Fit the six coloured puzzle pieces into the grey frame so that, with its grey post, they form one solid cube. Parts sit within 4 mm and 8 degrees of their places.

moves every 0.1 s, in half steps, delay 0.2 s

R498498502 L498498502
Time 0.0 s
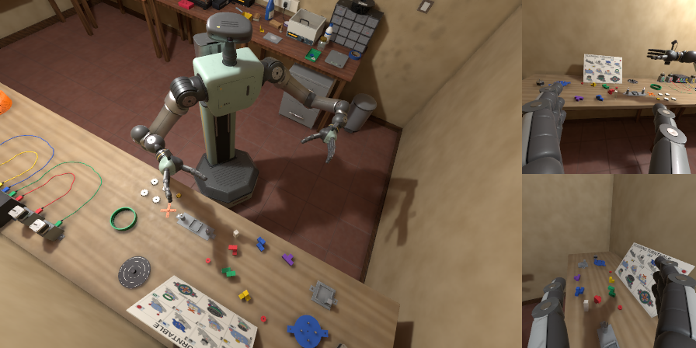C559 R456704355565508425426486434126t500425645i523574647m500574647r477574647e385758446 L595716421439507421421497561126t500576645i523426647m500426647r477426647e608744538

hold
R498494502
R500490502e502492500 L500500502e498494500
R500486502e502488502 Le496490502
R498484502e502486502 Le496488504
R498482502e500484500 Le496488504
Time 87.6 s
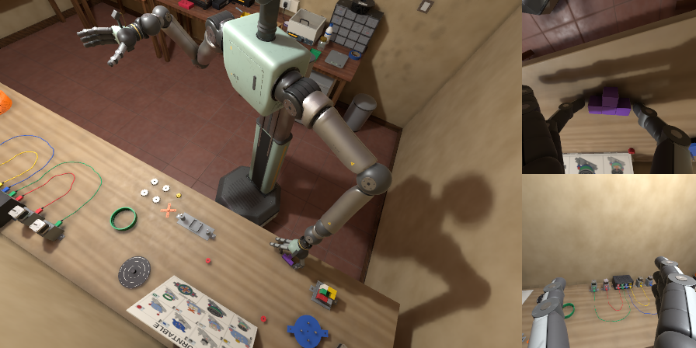C559 R368644460437508422422486561126t500425645i523574647m500574647r477574647e444698546 L569784308474594478568501427070t500545645i523397629m500457647r477397629e607644342

Lt500495500m500505500
Lt500495500m500505500
Lt500495500m500507499
Lt500485498i500503503m500521496r500503503
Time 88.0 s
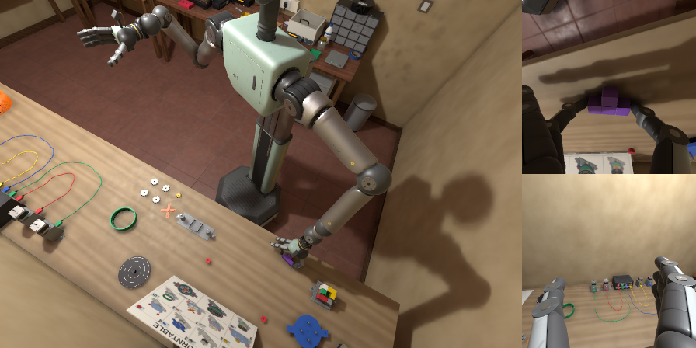C559 R368644460437508422422486561126t500425645i523574647m500574647r477574647e444698546 L570784308474594478568501427063t500541645i523397629m500461647r477397629e607644342

L500502502t500483497i500507506m500523494r500507506
Lt500486498i500508506m500517496r500508506
L500490502t500488498i500507506m500513497r500507506
L500474502t500491499i500506505m500509499r500506505
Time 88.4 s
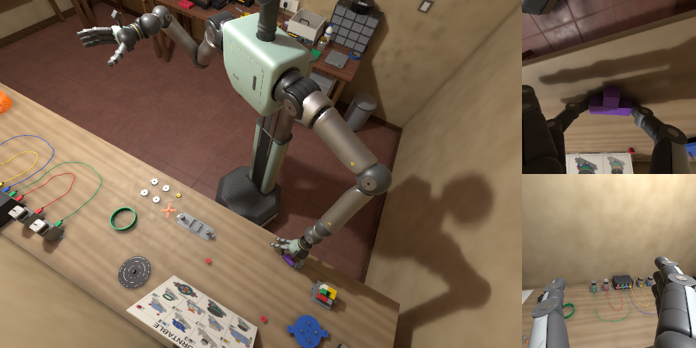C559 R368644460437508422422486561126t500425645i523574647m500574647r477574647e444698546 L570784308474594478568501427054t500539645i523401632m500467646r477401632e607644342

L509456489500498502500t500493499i500507504m500507499r500507504
L526446472500494500500t500495500i500504503m500505500r500504503
L545440451500488500500t500496500i500499499m500504500r500499499
L558442434500484502500t500497500i500493495m500504500r500493495
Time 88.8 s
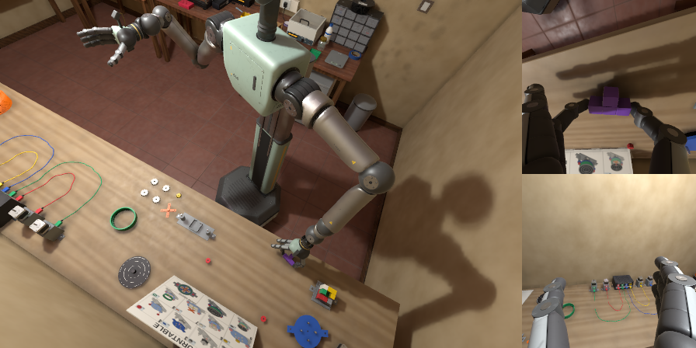C559 R368644460437508423422486561126t500425645i523574647m500574647r477574647e444698546 L570779307474594478569502427055t500538645i523408638m500465647r477408638e607638341

L567446422500484502500i500492494m500504499r500492494
L575452415500482500500i500493494m500504499r500493494
L577460415500482500500i500495496
L575470417500482500500m500506499
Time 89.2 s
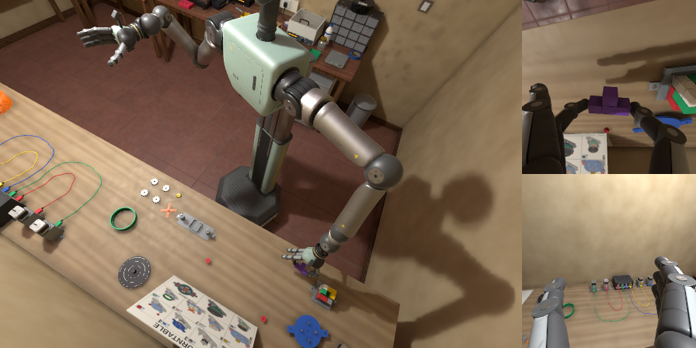C559 R368644460437508422422486561126t500425645i523574647m500574647r477574647e444698546 L583767294476594475576502435056t500538645i523408638m500464647r477408638e605627339

L570480424500482500500t500496500i500497497m500508499
L562492432498484498500t500495500i500498499r500497498
L545506453498488498500t500495499i500499499r500498498
L528516470498492500500i500499499m500506499
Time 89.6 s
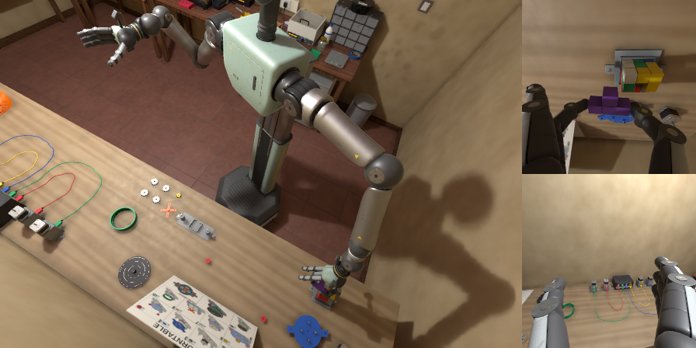C559 R368644460437508422422486561126t500425645i523574647m500574647r477574647e444698546 L599760275480594473584503446056t500538645i523406636m500464647r477407637e605629339

L513516487500494500500t500496499
L504506498i500501501m500505499r500502501
Li500502501r500503502
L500498504i500501500r500502502
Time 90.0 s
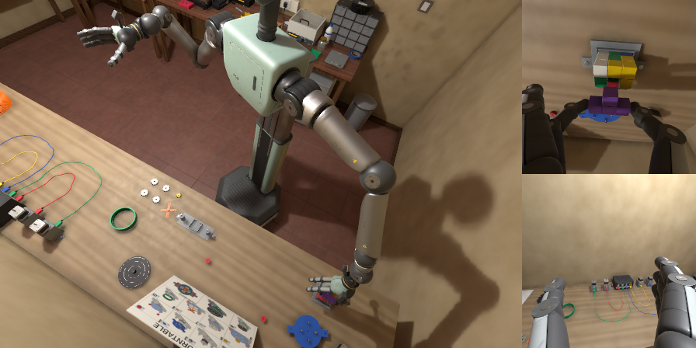C559 R368644460437508422422486561126t500425645i523574647m500574647r477574647e444698546 L606764267482594471588502453056t500538645i523406636m500464647r477406636e607639340

Li500499499m500507499
L502500504t500495500i500502501m500508499r500502501
L504502504500502498500i500504503r500501500
L504506504i500505504
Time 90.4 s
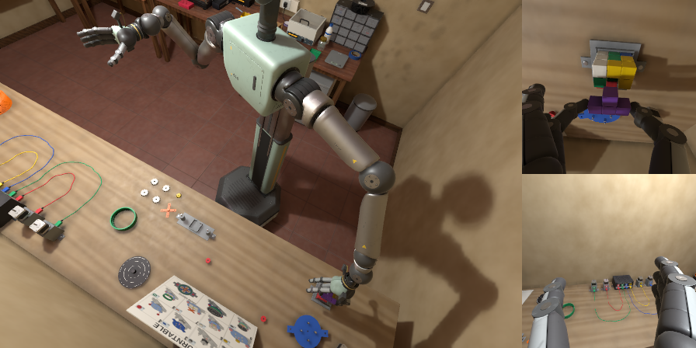C559 R368644460437508422422486561126t500425645i523574647m500574647r477574647e444698546 L606764267482594471588502453056t500538645i523407637m500464646r477408637e607639340

L504506502502500498500i500504502m500507499r500502501
L504506502502500498500
L500506502t500496499i500499499m500506499r500502501
L500510504m500505499r500499500
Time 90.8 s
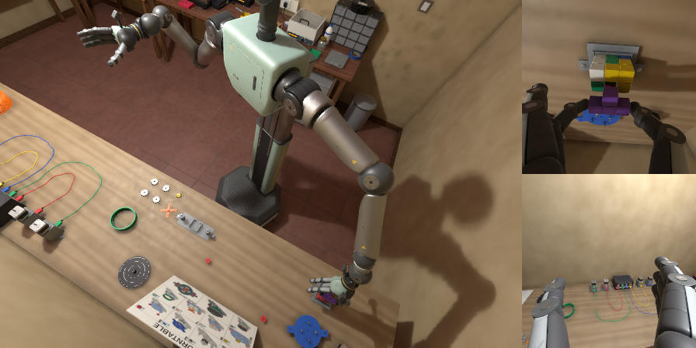C559 R368644460437508422422486561126t500425645i523574647m500574647r477574647e444698546 L607765267483595472588501452056t500538645i523410639m500464646r477409638e607641341

L502510504i500497498m500505500r500498499
L500506502i500498499r500497499
Li500499500m500507499r500500499
Lt500496500i500501501m500509499r500501500
